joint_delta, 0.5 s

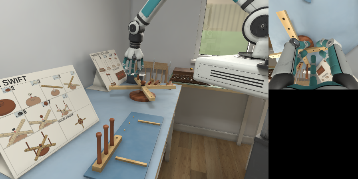R joints -15 38 99 -8 35 21, 633 137 200, 16 -4 -99, 99 2 15, 40, tips 0 -28 147, 27 -8 146, 16 23 146, -16 23 147, -26 -8 147. Torso joints 774. Camera -209 736 428, 77 -56 -31, -58 -81 4

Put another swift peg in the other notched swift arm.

R361455594513499706501t500499500i500500500m500501500r500500500l500500500
